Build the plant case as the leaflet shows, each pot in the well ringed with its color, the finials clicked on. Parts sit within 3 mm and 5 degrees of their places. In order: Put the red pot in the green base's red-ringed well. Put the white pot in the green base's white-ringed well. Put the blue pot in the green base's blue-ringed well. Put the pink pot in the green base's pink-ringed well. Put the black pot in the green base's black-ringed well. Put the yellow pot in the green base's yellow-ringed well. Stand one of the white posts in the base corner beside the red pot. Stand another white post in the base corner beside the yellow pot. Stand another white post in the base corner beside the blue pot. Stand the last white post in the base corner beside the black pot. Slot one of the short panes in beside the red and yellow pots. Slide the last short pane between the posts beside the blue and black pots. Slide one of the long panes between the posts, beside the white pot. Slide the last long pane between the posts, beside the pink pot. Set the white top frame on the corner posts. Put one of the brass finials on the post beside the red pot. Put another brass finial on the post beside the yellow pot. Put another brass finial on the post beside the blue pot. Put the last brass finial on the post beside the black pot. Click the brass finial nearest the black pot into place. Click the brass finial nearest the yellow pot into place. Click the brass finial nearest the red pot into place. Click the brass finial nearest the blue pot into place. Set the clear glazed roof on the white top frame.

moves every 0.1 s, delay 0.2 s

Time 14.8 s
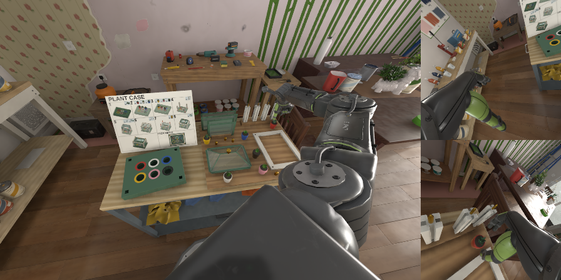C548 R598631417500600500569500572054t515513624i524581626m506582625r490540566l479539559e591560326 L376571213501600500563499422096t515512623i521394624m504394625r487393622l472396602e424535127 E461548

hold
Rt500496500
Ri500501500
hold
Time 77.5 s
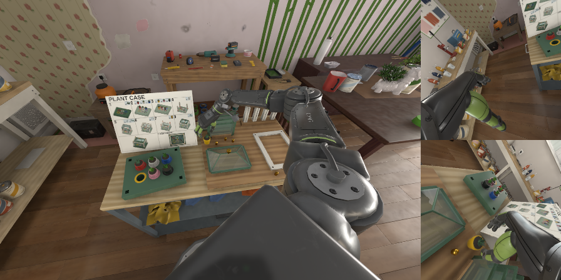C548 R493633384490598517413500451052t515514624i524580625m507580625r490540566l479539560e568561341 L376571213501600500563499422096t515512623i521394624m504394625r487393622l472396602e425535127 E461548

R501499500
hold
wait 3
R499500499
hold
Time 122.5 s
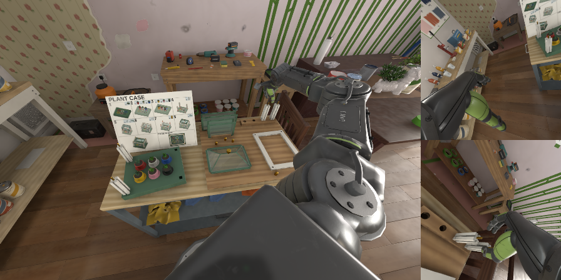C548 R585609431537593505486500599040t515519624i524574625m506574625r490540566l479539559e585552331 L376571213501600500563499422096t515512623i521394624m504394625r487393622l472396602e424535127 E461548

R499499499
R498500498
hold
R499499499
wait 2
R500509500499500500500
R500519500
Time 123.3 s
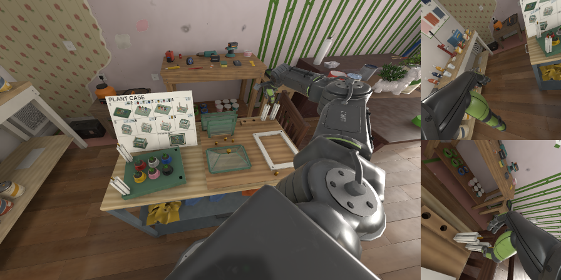C548 R584610431537593505486500599040t515519624i524574625m506574625r490540566l479539559e586552331 L376571213501600500563499422096t515512623i521394624m504394625r487393622l472396602e424535127 E461548

R500525500
R500526500
R500522500
R500515499
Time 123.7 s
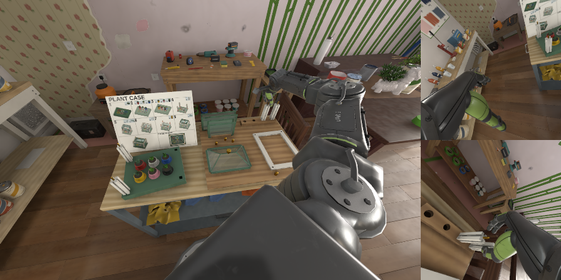C548 R585617431537593504486501599040t515519624i524574625m506574625r490540566l479539559e584553333 L376571213501600500563499422096t515512623i521394624m504394625r487393622l472396602e424535127 E461548

R499507499500500500500
hold
R500499499
Rt500505500i500495500m500495500
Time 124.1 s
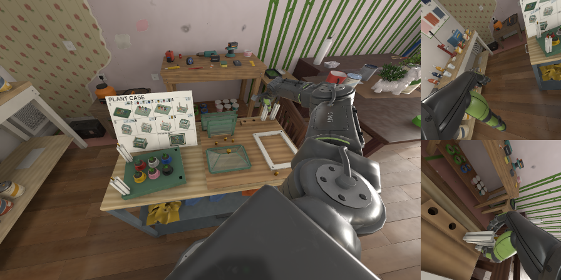C548 R585625431537593504486501599040t515519624i524574625m506574625r490540566l479539559e582555334 L376571213501600500563499422096t515512623i521394624m504394625r487393622l472396602e424535127 E461548

Rt500511500i500489500m500489500
Rt500511500m500489500
Rt500503500i499500500m500499500
Rt500497500i500501500m500497500
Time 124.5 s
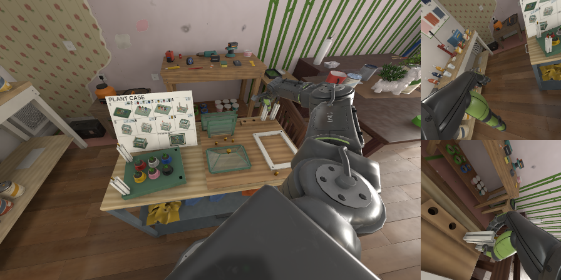C548 R585625431537593504486501599026t515526624i524567625m506567625r490540566l479539559e582556334 L376571213501600500563499422096t515512623i521394624m504394625r487393622l472396602e424535127 E461548

Rt500502499i500498499m500498499
Rt501509498i500493499m500494498r500500497l500501498
Rt501514497i499492499m500494498l501500497
Ri499494499m500494498r500500497
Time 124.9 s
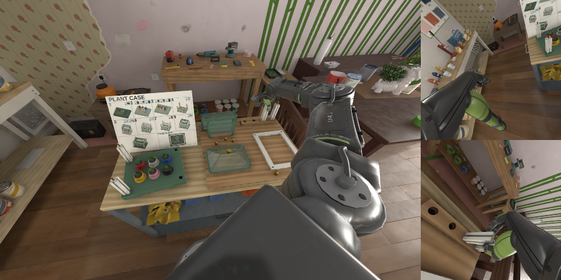C548 R585625431537593504486501599023t515527624i524565625m506564625r490540566l479539559e582556334 L376571213501600500563499422096t515512623i521394624m504394625r487393622l472396602e424535127 E461548

Ri499494498r500500497l501501498
Rt501512497i499493498m500493498r500500497l500500498
Rl500500498
Rr500500497l500500498
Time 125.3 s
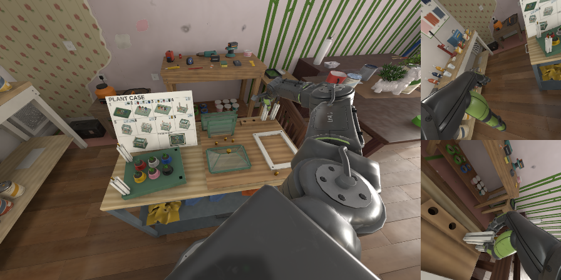C548 R585625431537593504486501599020t515529624i523563625m506563625r490540562l479540556e582556334 L376571213501600500563499422096t515512623i521394624m504394625r487393622l472396602e424535127 E461548

R499497500
R499488500r500501497l500501498
R499477499
R499471499
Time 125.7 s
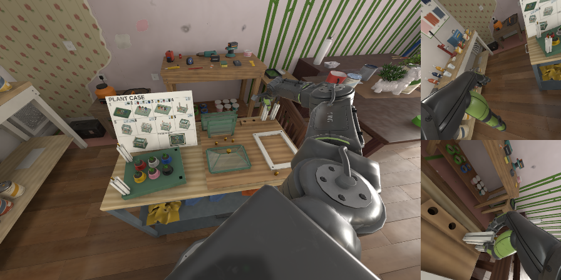C548 R585624431537593504486501599019t515529624i523563625m507563625r490540559l479540554e582555334 L376571213501600500563499422096t515512623i521394624m504394625r487393622l472396602e424535127 E461548

R497469498500499500500r500501499l500501499
R489466494500496500500
R479463489500492500500
R468466483500488500500r499501499l500501499
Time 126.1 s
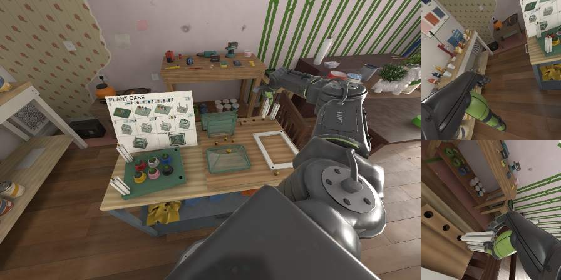C548 R584612431537593505485501599019t515529624i523563625m507563625r490541557l478541552e584553332 L376571213501600500563499422096t515512623i521394624m504394625r487393622l472396602e424535127 E461548

R460472479500486500500
R456479477500484500500
R455483477500483500500
R454487476499483500500
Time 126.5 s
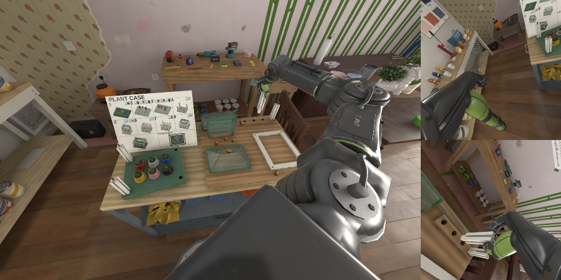C548 R569599424536593512467500594019t515529624i523563625m507563625r490542556l478542551e591551327 L376571213501600500563499422096t515512623i521394624m504394625r487393622l472396602e424535127 E461548

R453490476499483501500
R452492476499482501500
R453493476500482500500
R453495475500483500500
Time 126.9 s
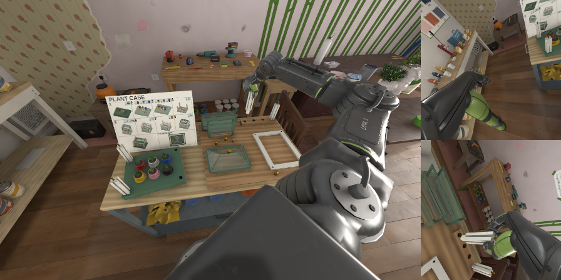C548 R549593414531593521443500582019t515529624i523563625m507563625r490542556l478542551e594552324 L376571213501600500563499422096t515512623i521394624m504394625r487393622l472396602e424535127 E461548

R453496476499483501500
R453498476499482501500e493494507 Le500500501
R453499476500482500500e491492508
R453499476500482500500
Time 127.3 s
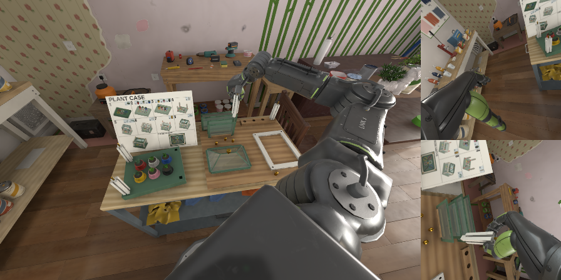C548 R528592404525593528424501564019t515529624i523563625m507563625r490542556l478542551e593551325 L376571213501600500563499422096t515512623i521394624m504394625r487393622l472396602e424535127 E461548

R453502476499483500500
R454503477500483501500
R454504476500482501500
R454506476500482500500
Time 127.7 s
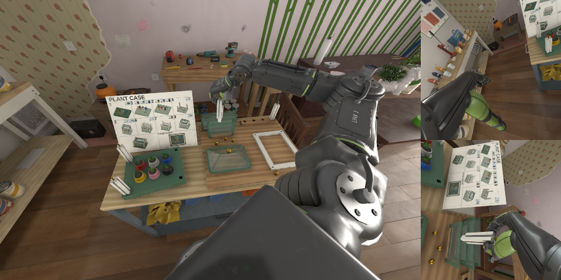C548 R507592393517593534409501542019t515529624i523563625m507563625r490542556l478542551e588548330 L376572213501600500563499422096t515512623i521394624m504394625r487393622l472396602e425534127 E461548

R454507477500483500500e477492514
R455509477500483501500
R456510478500483501500
R457514478499483500500
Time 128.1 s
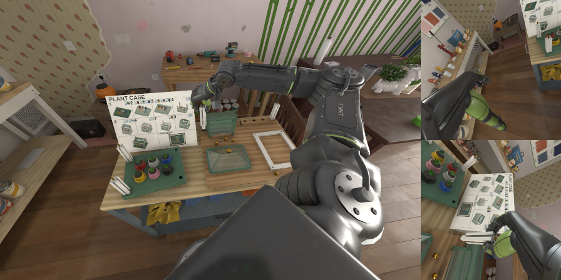C548 R487595383507593537401501516019t515529624i523563625m507563625r490542556l478542551e579546335 L376571213501600500563499422096t515512623i521394624m504394625r487393622l472396602e425534127 E461548

R458517478500483500500
R460520480500484501500e469503512
R463521481500486501500e470502510
R469522484500488501500
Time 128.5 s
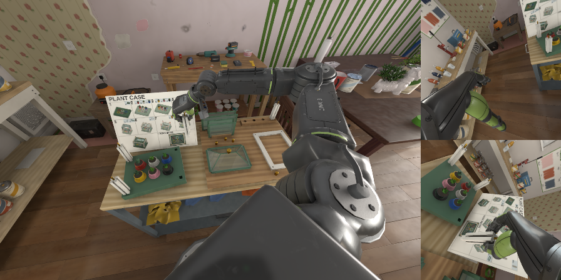C548 R467602373498593538400501490019t515529624i523563625m507563625r490542556l478542551e567545342 L376571213501600500563499422096t515512623i521394624m504394625r487393622l472396602e425534127 E461548

R476522487500490500500
R484517491500494500500
R490512494500496501500
R496506497
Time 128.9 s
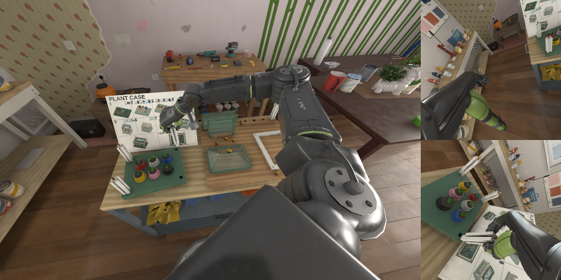C548 R454612367491593536404501474019t515529624i523563625m507563625r490542556l478542551e554548345 L376571213501600500563499422096t515512623i521394624m504394625r487393622l472396602e425534127 E461548

hold
hold
hold
R501499500
R501501501500499500500
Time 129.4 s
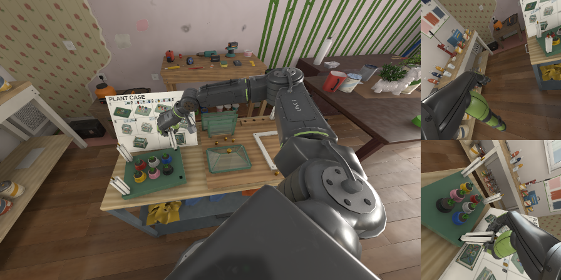C548 R452615366490593536404500471019t515529624i523563625m507563625r490542556l478542551e551550346 L376571213501600500563499422096t515512623i521394624m504394625r487393622l472396602e425534127 E461548

R501504502501498500500
R501505502
R501504501
R501504499
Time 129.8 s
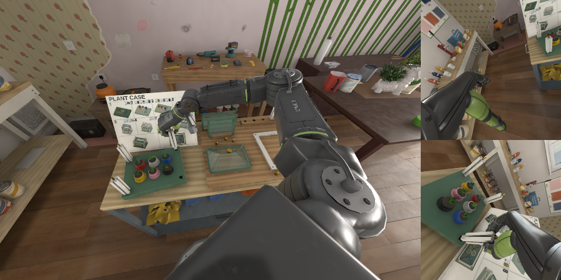C548 R452616367489592537405501470019t515529624i523563625m507563625r490542556l478542551e551550346 L376571213501600500563499422096t515512623i521394624m504394625r487393622l472396602e425534127 E461548

R501506499
R501510499
R501513500
R501513500
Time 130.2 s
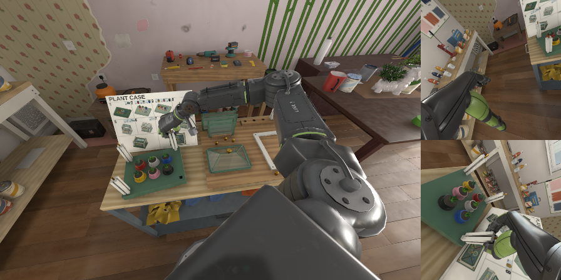C548 R452619367489592537405501470019t515529624i523563625m507563625r490542556l478542551e551552346 L376571213501600500563499422096t515512623i521394624m504394625r487393622l472396602e425534127 E461548

R501509500
R501504499
hold
hold
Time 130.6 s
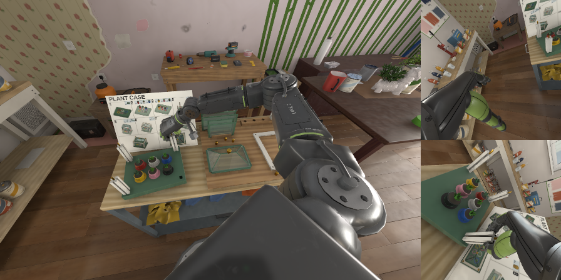C548 R452624367489592537405501470019t515529624i523563625m507563625r490542556l478542551e550554346 L376571213501600500563499422096t515512623i521394624m504394625r487393622l472396602e425534127 E461548

hold
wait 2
R502500501
hold
hold
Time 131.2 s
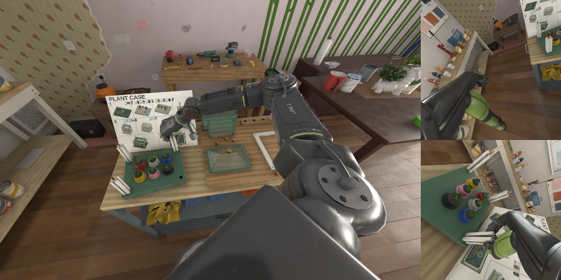C548 R452624367489592537405501470019t515529624i523563625m507563625r490542556l478542551e550554346 L376571213501600500563499422096t515512623i521394624m504394625r487393622l472396602e425534127 E461548

hold
Rt500506499i500497500m499497499
Rt501500500i500499500m500499500
Rt500498500i500502500m500502500
Rt500496500i500504500m501504500
Rt500493500i500509500m500510500r500499502l500499501
R501499500t500493500i500508500m500509500r501497503l501498505
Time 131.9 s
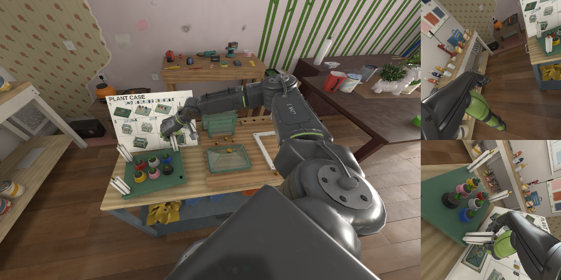C548 R452624367489592537405501470023t515527624i523564625m507564625r490542556l478542551e550554346 L376571213501600500563499422096t515512623i521394624m504394625r487393622l472396602e425534127 E461548

Rt500496500r500499506l500499503
Rm500502500r500499504l501498506
Rr500500503
Rr500500502
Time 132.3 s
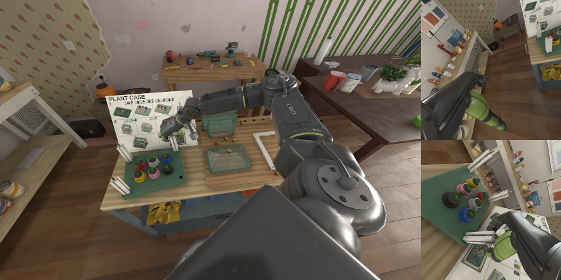C548 R452624367489592537405501470038t515520624i523573625m507574625r490540561l478540555e550554346 L376571213501600500563499422096t515512623i521394624m504394625r487393622l472396602e425534127 E461548

R501492500r500500502l500500502
R501481500r500500502e502490500
R505468501500501500500r500500502e507484499 Le499501500
R511458505500503500500r500500502e514483497
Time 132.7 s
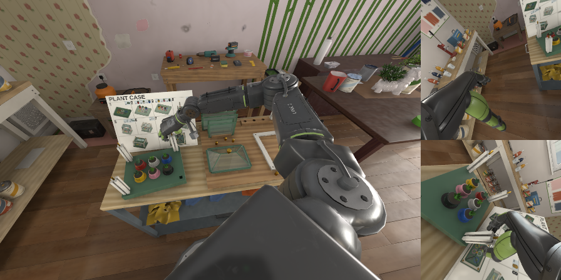C548 R452622367489592537405501470038t515520624i523573625m507574625r490540564l478539559e550554346 L376571213501600500563499422096t515512623i521394624m504394625r487393622l472396602e425535127 E461548

R522459509500507500500t500499500i500501500m500501500e524484494
R534465514500512500500
R543476518499514500500
R547483520500515500500
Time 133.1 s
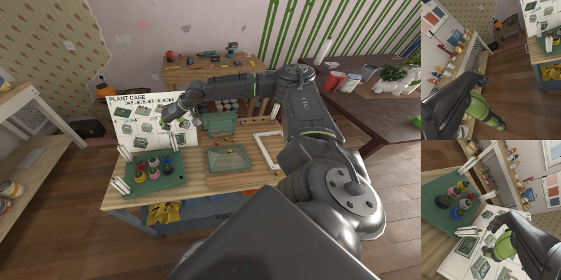C548 R459606370492592538403500477039t515520624i523573625m507574625r490540566l478539559e557547345 L376572213501600500563499422096t515512623i521394624m504394625r487393622l472396602e425535127 E461548

R548489521500516500500
R548493522500517500500
R548496522500517499500
R548498521500517499500
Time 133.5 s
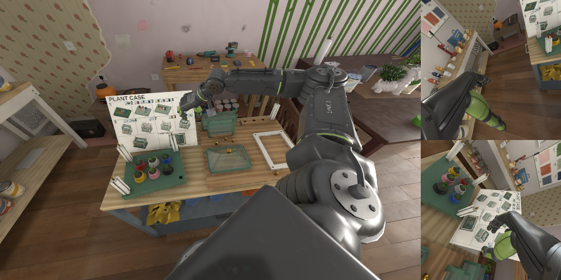C548 R479599379500593538400500501040t515519624i523574625m507575625r490540566l478539559e572546339 L376571213501600500563499422096t515512623i521394624m504394625r487393622l472396602e424535127 E461548

R548499521500516500500
R548501522500516500500
R548502523500517500500
R548503522500517500500
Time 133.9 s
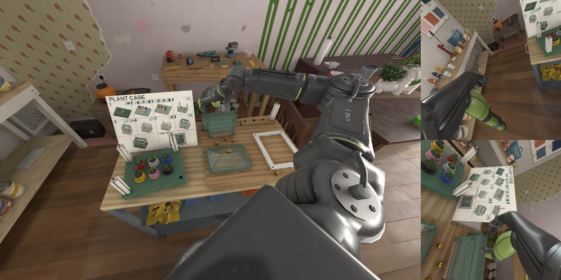C548 R501599389510593536403500526040t515519624i523574625m507575625r490540566l478539559e585549332 L376571213501600500563499422096t515512623i521394624m504394625r487393622l472396602e424535127 E461548

R548503522500517499500
R547504522500516499500
R547504522500516500500
R548505522500517500500
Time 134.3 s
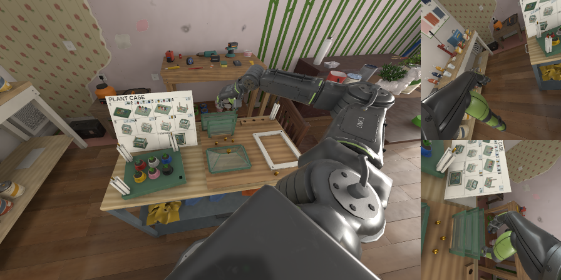C548 R522601399519593532413500550040t515519624i523574625m507575625r490540566l478539559e593552325 L376571213501600500563499422096t515512623i521394624m504394625r487393622l472396602e424535127 E461548

R548505522500517499500
R547505522500516499500
R547506523500516500500
R547506523500516500500
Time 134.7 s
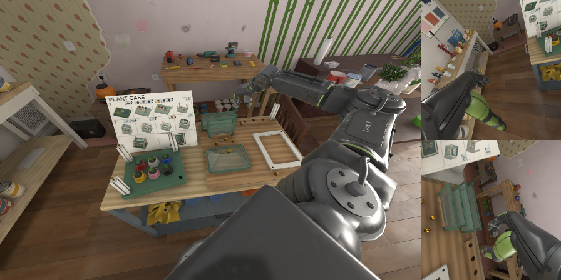C548 R544603408526593526428501570040t515519624i523574625m507575625r490540566l478539559e597553321 L376571213501600500563499422096t515512623i521394624m504394625r487393622l472396602e424535127 E461548

R548506522501516499500
R548506522501517499500
R547506522500517500500
R547505522500516500500
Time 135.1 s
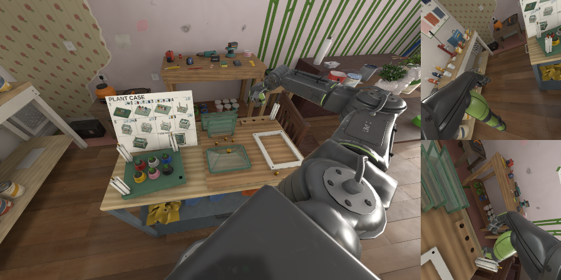C548 R566606418532593519448501585040t515519624i523574625m507575625r490540566l478539559e597553321 L376571213501600500563499422096t515512623i521394624m504394625r487393622l472396602e424535127 E461548

R546504522500516499500e487496513 Le500500501
R543504521500515499500e483495516
R537501519501513499500e481497516
R530502514500510499500e481499515
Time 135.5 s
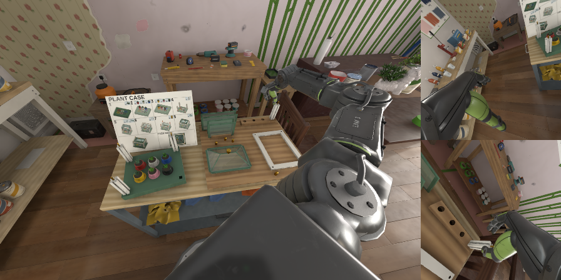C548 R586609427535593510471501596040t515519624i523574625m507575625r490540566l478539559e592553326 L376571213501600500563499422096t515512623i521394624m504394625r487393622l472396602e424535127 E461548

R522499511501507499500
R515498507501505499500
R508498503501503500500
R502498501
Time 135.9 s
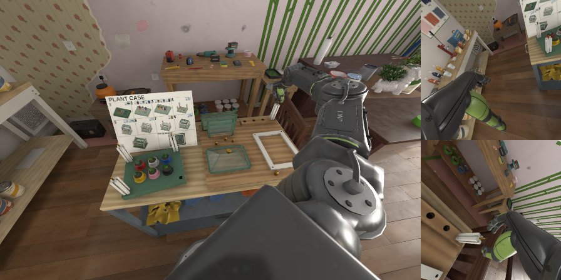C548 R599610433537593505484501599040t515519624i523574625m507575625r490540566l478539559e584552332 L376571213501600500563499422096t515512623i521394624m504394625r487393622l472396602e424535127 E461548

hold
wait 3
R499498499
hold
hold
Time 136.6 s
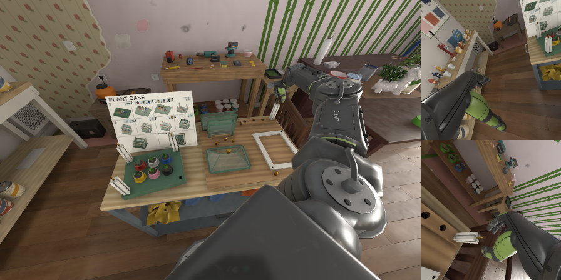C548 R600610434537593505486500599040t515519624i523574625m507575625r490540566l478539559e583553333 L376571213501600500563499422096t515512623i521394624m504394625r487393622l472396602e424535127 E461548

hold
R499509499499501500500
R499520499
R498525500
R498526500
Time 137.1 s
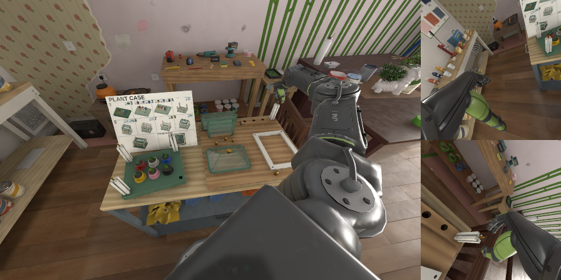C548 R600613434537593504487501599040t515519624i523574625m507575625r490540566l478539559e582553334 L376571213501600500563499422096t515512623i521394624m504394625r487393622l472396602e424535127 E461548

R499521500
R500515499
R500507499
hold
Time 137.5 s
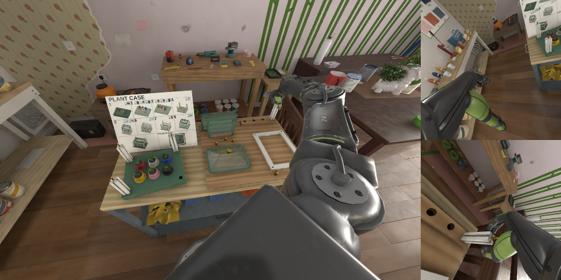C548 R600623434537593504487501599040t515519624i523574625m507575625r490540566l478539559e579558335 L376571213501600500563499422096t515512623i521394624m504394625r487393622l472396602e424535126 E461548

hold
Rt500506500i500494500m500494500
Rt500502500i500499500m500499500
Rt500506499i500497499m499497499r500500499l501500499
Rt500504500i500495500m500495500r500500501l501500500
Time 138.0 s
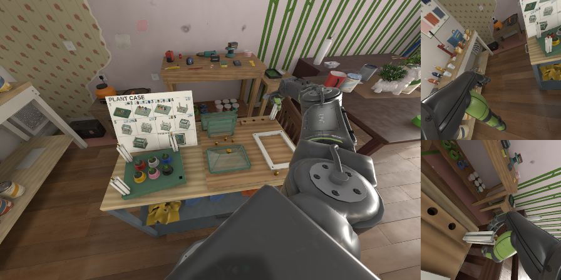C548 R600625434537593504487501599038t515520624i523573625m507574625r490540566l478539559e578559336 L376571213501600500563499422096t515512623i521394624m504394625r487393622l472396602e424535127 E461548

Rt500508500i500496500m500495500
Rt500502501r500500501l500500501
Rt500503500i500496500m500495500
Rt500503500i500496500m500495500
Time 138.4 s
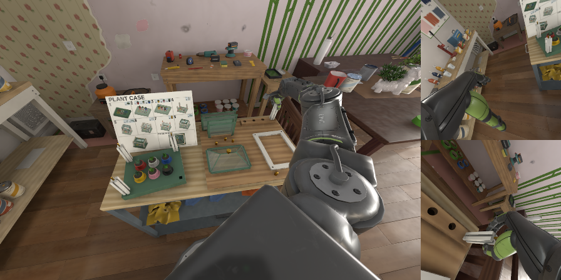C548 R600625434537593504487501599026t515527624i524567625m506568625r490540566l479539559e578559336 L376571213501600500563499422096t515512623i521394624m504394625r487393622l472396602e424535127 E461548

Ri500496500
Rt500505499i500500499m500499499r500500499
Rt501510497i500498499m500497498r500500497l500500498
Rt501515495i499496498m499495497l501500497
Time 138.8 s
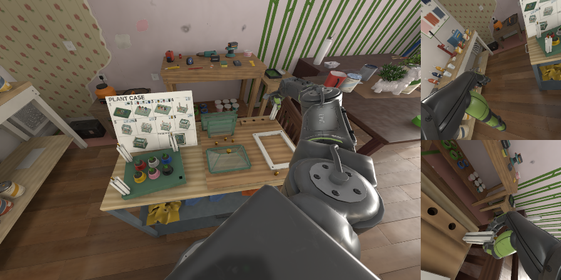C548 R600625434537593504487501599021t515528625i524565625m507564626r490540566l479539560e578559336 L376571213501600500563499422096t515512623i521394624m504394625r487393622l472396602e424535127 E461548

Rt501513496i499494498r500500497
Ri499493498m499493497r500500497l501501497
Rr500500497
Rr500500497l500500498
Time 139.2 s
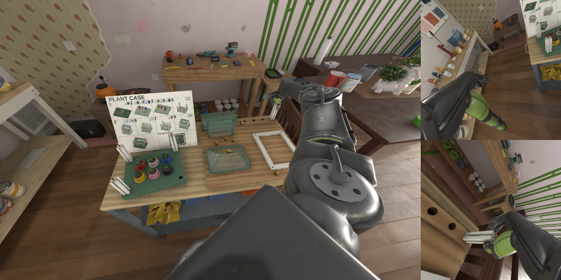C548 R600625434537593504487501599019t516531624i523566625m506565625r490540563l479539557e578559336 L376571213501600500563499422096t515512623i521394624m504394625r487393622l472396602e424535127 E461548

Rt500512497m500493498r500500497l500500498
R499497499
R499487499r500501497l500501498
R499477499
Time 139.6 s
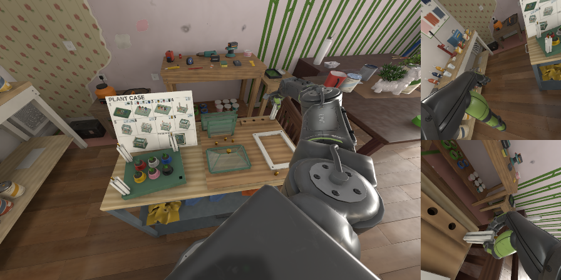C548 R600625434537593504487501599019t516531624i524565625m506565625r490540560l479540554e578559336 L376571213501600500563499422096t515512623i521394624m504394625r487393622l472396602e424535127 E461548

R499471499
R497469497500499500500i499494499r500501499l500501498
R488468490500496500500
R477469482500492500500
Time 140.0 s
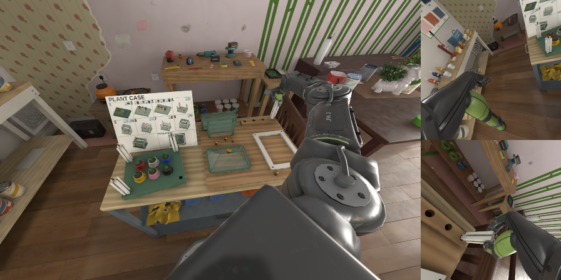C548 R600617433537593504487501599019t515530624i523565625m506565625r490540557l479541552e581555334 L376571213501600500563499422096t515512623i521394624m504394625r487393622l472396602e424535127 E461548

R467472476500489500500r499501499
R461477472500487500500
R457482470500486500500
R455486470500485500500
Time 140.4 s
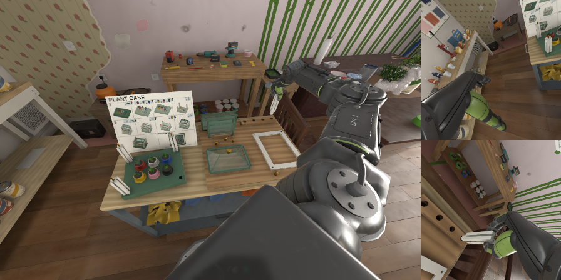C548 R591604427536593508476501597019t515530624i523565625m506565625r490541557l478542551e592552326 L376571213501600500563499422096t515512623i521394624m504394625r487393622l472396602e424535127 E461548

R454489472499485501500
R453491473499485501500e507506490
R452493472499484500500e504506493
R452495472499484500500e503503495
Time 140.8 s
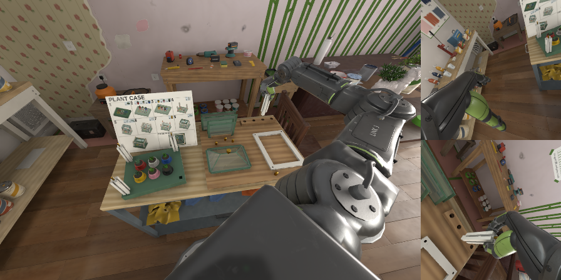C548 R572598415534593516456500590019t515530624i523565625m506565625r490542556l478542551e600554318 L376571213501600500563499422096t515512623i521394624m504394625r487393622l472396602e424535127 E461548

R452495473499485501500e501500498
R452497473499485501500e499499501
R453498474499485500500e497498503
R453499474499485500500e496497505
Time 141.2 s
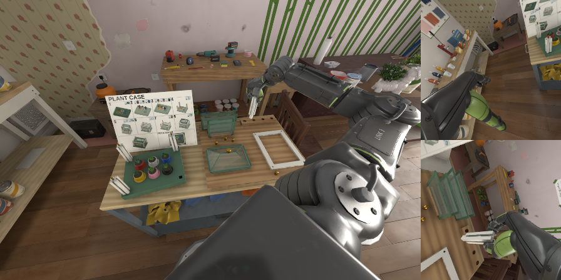C548 R552594403529593524436500577019t515530624i523565625m506565625r490542556l478542551e601555316 L376571213501600500563499422096t515512623i521394624m504394625r487393622l472396602e424535127 E461548

R454500473500484501500
R454500472500484501500
R455501472499485500500
R456502471499485500500
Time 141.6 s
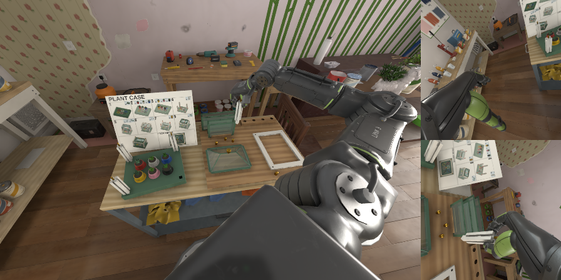C548 R531594392523593530420500560019t515530624i523565625m506565625r490542556l478542551e600554318 L376571213501600500563499422096t515512623i521394624m504394625r487393622l472396602e424535127 E461548

R456503470500485500500
R457505469500485501500
R459506469500485501500e485491514 Le500500500
R460506467500485500500
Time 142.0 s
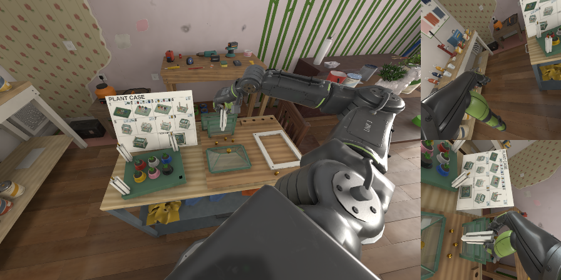C548 R512595379516593534409501540019t515530624i523565625m506565625r490542556l478542551e595552323 L376571213501600500563499422096t515512623i521394624m504394625r487393622l472396602e424535127 E461548

R461506466500485500500
R463510464499485500500
R465510463500485501500
R466511462500485501500
